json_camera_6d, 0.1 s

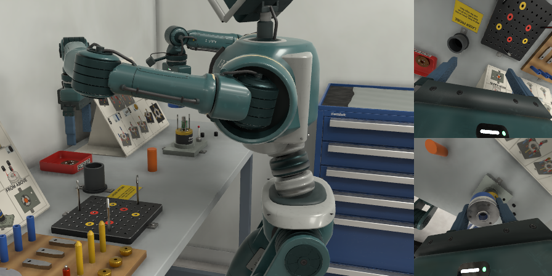R -98 -118 1796, -1 96 29, -53 -25 81, 57. L -319 -12 1396, -1 96 28, -10 28 -95, 110. Base. Camera 570, 1 -96 -28
{"right": {"position": [-0.098, -0.118, 1.796], "rotation": [-0.847, 0.145, -0.512, -0.532, -0.249, 0.809], "gripper": 0.057}, "left": {"position": [-0.319, -0.012, 1.396], "rotation": [0.995, 0.034, -0.096, -0.102, 0.279, -0.955], "gripper": 0.110}, "base": [0.000, 0.000, 0.000]}

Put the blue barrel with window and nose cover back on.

{"right": {"position": [-0.083, -0.153, 1.813], "rotation": [-0.886, 0.125, -0.447, -0.464, -0.260, 0.847], "gripper": 0.047}, "left": {"position": [-0.319, -0.012, 1.396], "rotation": [0.995, 0.034, -0.096, -0.102, 0.279, -0.955], "gripper": 0.110}, "base": [0.000, 0.000, 0.000]}
